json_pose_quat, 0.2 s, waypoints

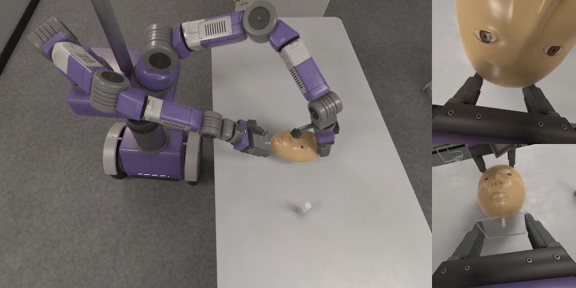R 235 543 78, -9 84 -54, 99 11 0, 75. L 213 748 70, -3 32 -95, -99 -11 0, 74. Camera 682 400 845, -49 -3 -87, -8 100 1
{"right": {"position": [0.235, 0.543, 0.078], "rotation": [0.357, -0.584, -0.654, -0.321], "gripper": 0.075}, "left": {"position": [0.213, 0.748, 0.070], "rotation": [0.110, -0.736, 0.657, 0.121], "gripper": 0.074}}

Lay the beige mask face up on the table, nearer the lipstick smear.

{"right": {"position": [0.263, 0.507, 0.082], "rotation": [0.359, -0.585, -0.651, -0.324], "gripper": 0.065}, "left": {"position": [0.242, 0.705, 0.073], "rotation": [0.105, -0.734, 0.661, 0.117], "gripper": 0.073}}
